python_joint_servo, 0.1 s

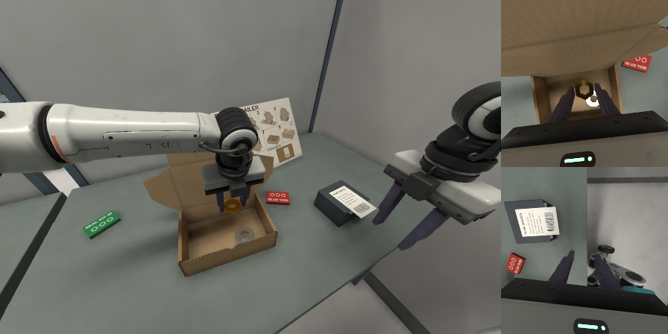R joints 130 95 -106 134 -75 109 -48, 268 -379 951, 0 0 -100, -100 0 0, 50. L joints 107 0 -101 86 -88 80 -92, 473 -67 915, 28 2 -96, 4 -100 -1, 50. Torso joints 292. Base. Camera 154 -25 1276, 77 -23 -59, -28 -96 0
right.servo_j([2.271, 1.666, -1.852, 2.344, -1.317, 1.911, -0.839])
right.gripper.move(0.050)
left.servo_j([1.875, -0.003, -1.762, 1.507, -1.542, 1.404, -1.598])
left.gripper.move(0.050)
torso.move(0.292)
base.move(0.000, 0.000, 0.000)

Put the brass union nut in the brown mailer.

right.servo_j([2.272, 1.666, -1.851, 2.344, -1.315, 1.911, -0.839])
left.servo_j([1.788, -0.071, -1.821, 1.423, -1.614, 1.331, -1.595])
left.gripper.move(0.040)
